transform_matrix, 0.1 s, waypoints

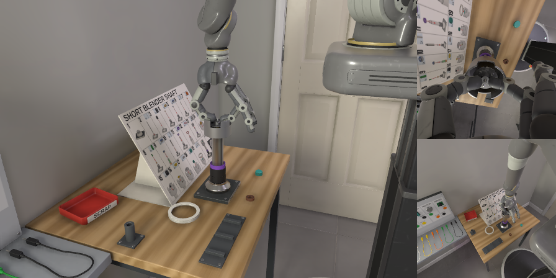R 439 28 1011, -1 -1 -100, -98 -17 1, 10, tips 0 -20 158, 30 98 175, 0 14 160, -30 95 176. Base. Camera 142 885 1326, 33 -86 -38, -94 -35 -1
matrix: 0.173 -0.985 -0.011 0.439 -0.985 -0.173 -0.005 0.028 0.003 0.012 -1.000 1.011; gripper: 0.010; thumb: 0.000 -0.020 0.158; index: 0.030 0.098 0.175; middle: 0.000 0.014 0.160; ring: -0.030 0.095 0.176
base: 0.000 0.000 0.000

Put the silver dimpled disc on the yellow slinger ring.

matrix: 0.174 -0.985 -0.010 0.439 -0.985 -0.174 -0.005 0.028 0.003 0.010 -1.000 1.012; gripper: 0.000; thumb: 0.000 -0.019 0.157; index: 0.030 0.098 0.176; middle: 0.000 0.012 0.159
